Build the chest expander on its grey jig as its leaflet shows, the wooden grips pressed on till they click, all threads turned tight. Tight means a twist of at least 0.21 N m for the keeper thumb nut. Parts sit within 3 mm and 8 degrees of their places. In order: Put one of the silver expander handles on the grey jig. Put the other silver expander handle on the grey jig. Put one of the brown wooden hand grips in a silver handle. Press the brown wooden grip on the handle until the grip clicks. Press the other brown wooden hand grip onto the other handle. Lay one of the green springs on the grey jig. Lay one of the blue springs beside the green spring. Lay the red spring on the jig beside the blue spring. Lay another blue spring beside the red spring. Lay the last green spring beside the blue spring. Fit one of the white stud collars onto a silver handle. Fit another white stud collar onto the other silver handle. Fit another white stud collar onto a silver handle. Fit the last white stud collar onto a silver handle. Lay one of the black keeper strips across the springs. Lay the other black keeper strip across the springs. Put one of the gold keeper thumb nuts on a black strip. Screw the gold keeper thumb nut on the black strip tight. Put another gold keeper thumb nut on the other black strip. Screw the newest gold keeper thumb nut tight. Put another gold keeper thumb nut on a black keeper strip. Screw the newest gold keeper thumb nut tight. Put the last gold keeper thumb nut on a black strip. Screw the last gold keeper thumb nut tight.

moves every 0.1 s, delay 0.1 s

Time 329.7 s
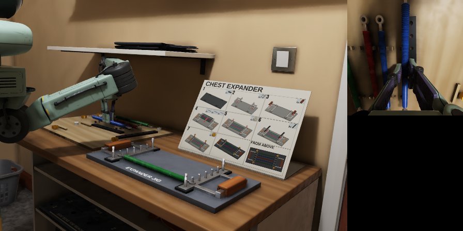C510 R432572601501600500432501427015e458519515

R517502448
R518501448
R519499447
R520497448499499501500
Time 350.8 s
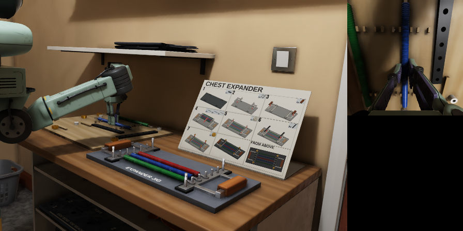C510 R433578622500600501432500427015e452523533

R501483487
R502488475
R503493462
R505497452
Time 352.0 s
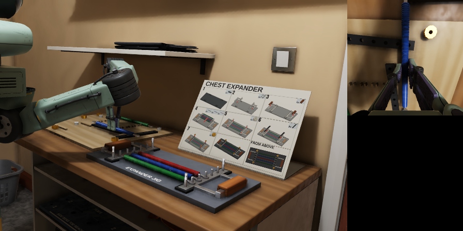C510 R443573571500600501433501426015e464523483

R519488449
R521487449499499500500
R524488451
R527491452
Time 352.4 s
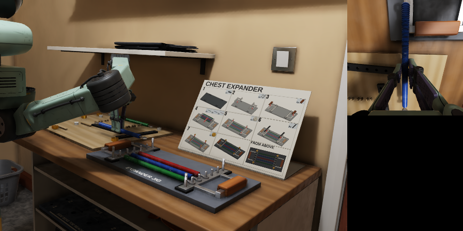C510 R453568549500600501433501426015e459524460

R529493452
R530495454e480506466
R532497456e476497469
R534498456e475493473
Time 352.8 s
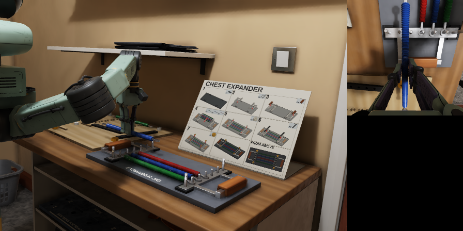C510 R465565529500600501434500425015e451527443

R535499458e481499479
R537500458e486503484
R536501463500499500500e486494489
R533501467e489492493
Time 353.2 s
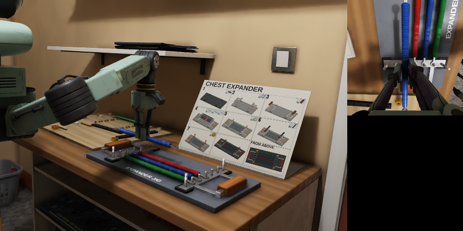C510 R481565511499600500434500425015e443527433

R524500476
R514500487
R507500495
hold
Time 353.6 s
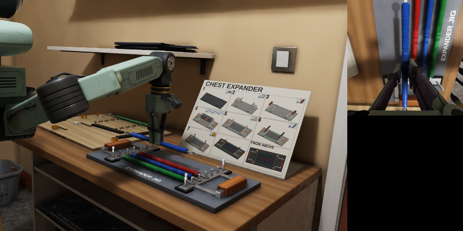C510 R492565501499600501434500425015e440526430

hold
hold
R511502489
R522505479
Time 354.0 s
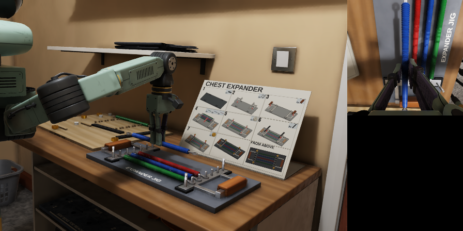C510 R493565500500600500434500425015e440526430

R524506477
R520506481
R514506486499500499500
R509506491
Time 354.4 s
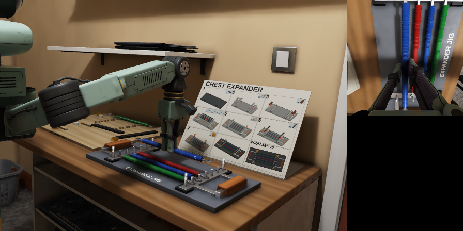C510 R503568491499600501434500425015e441528430

R505508495
R502511498
R500510500
R499508501
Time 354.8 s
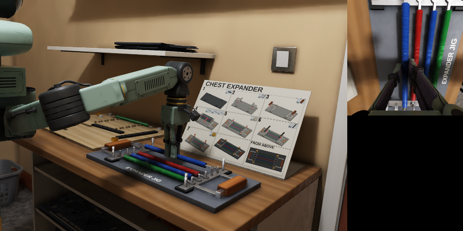C510 R505572489500600500434500425015e441530429

R500507500
R500506500
R500504500
hold
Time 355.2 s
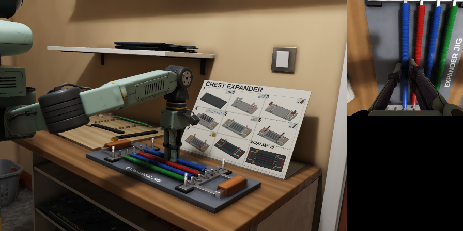C510 R505575490500600500434500425015e441532429

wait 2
R500501500
R500503500500500500510
R500503500500500500505
R500502500
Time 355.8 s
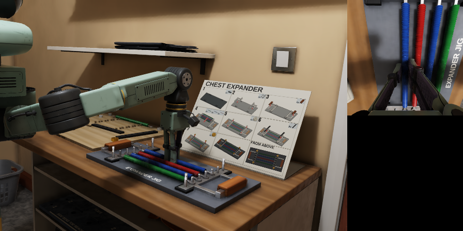C510 R505576490500600500434500425020e441532428

R500501500
R500497500
R500488500
R500480502
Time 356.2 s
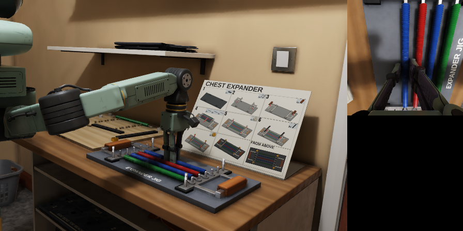C510 R505576490500600500434500425020e441532428

R500481509
R499487518500500500504
R498494533
R496500545500501500500
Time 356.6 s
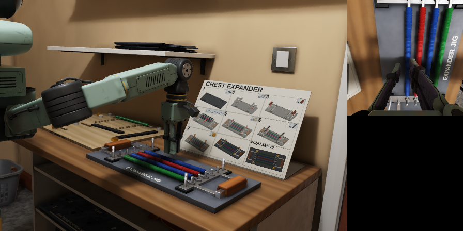C510 R505569494500600500434500425021e442528432

R493504552
R491506553e521500526
R489507555
R489508554
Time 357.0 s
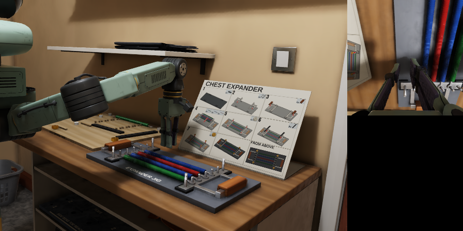C510 R501570515500600500434500425024e450526442

R488505554
R487503554
R487501553501501500500
R486500553
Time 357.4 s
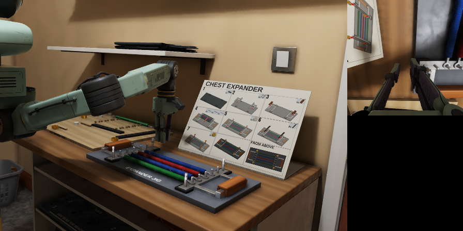C510 R494572541500600499433500425024e459525461

R485498553
R486498552
R486499552
R485499552e507501544
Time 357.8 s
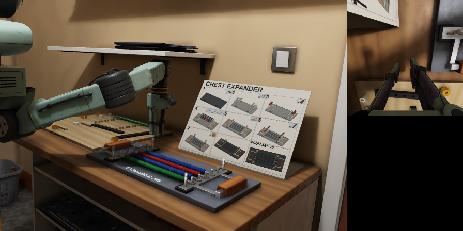C510 R488572561500600500433500426024e463523475

R484500552
R484500551
R484500552500501500500
R484500551
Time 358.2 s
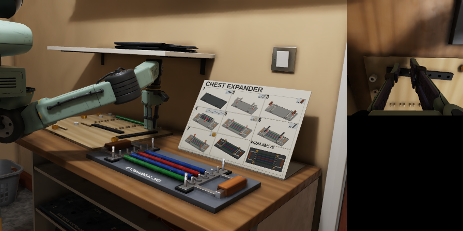C510 R480572584500600500433500426024e464523496

R483500552
R483500551501500499500
R481501552
R482501551
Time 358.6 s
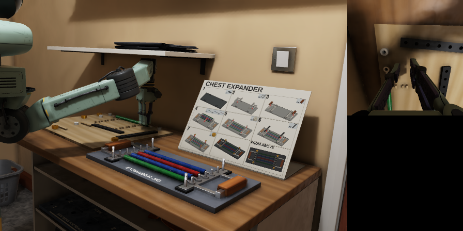C510 R472572606500600499432499427024e460524518

R482501551
R484501546501501499500
R488502535
R493502521
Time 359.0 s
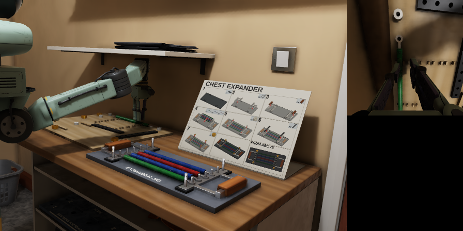C510 R463572627500600499432500427024e450526540

R497501510
hold
hold
hold
